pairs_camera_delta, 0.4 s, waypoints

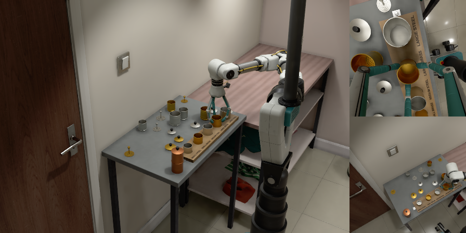R 219 15 2291, 3 87 49, 21 47 -86, 48, tips 0 -29 198, 27 16 199, -26 16 199. Base. Camera 1223, 0 -86 -51

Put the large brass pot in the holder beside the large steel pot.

position x=+1 y=+2 z=+0 rotation rx=+0.8 ry=-0.6 rz=+0.9 grip=-4 thumb thumb_x=+0 thumb_y=-1 thumb_z=+0 index index_x=+0 index_y=+1 index_z=+0 middle middle_x=-1 middle_y=+0 middle_z=+0 | base forward=+0 left=+0 turn_left=+0.0
